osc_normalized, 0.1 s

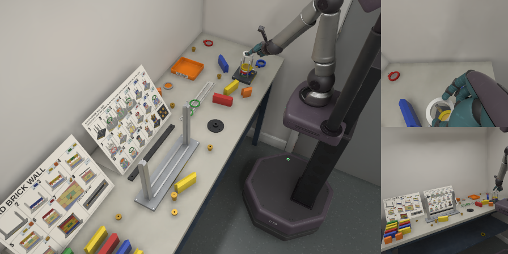R 456 -169 169, 71 6 -70, -8 -98 -17, 23, tips 15 21 124, 15 72 125, 7 45 63, -10 44 56, -22 42 51. Base. Camera -4 1250 1258, 33 -56 -76, -86 -51 0

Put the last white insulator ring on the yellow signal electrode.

[-0.001, -0.001, -0.017, 0.012, 0.008, 0.000, 0.84, 0.000, 0.000, 0.000, 0.000, 0.000, 0.000, 0.000, 0.000, 0.000, 0.000, 0.000, 0.000, 0.000, 0.000, 0.000, 0.000, 0.000, 0.000]
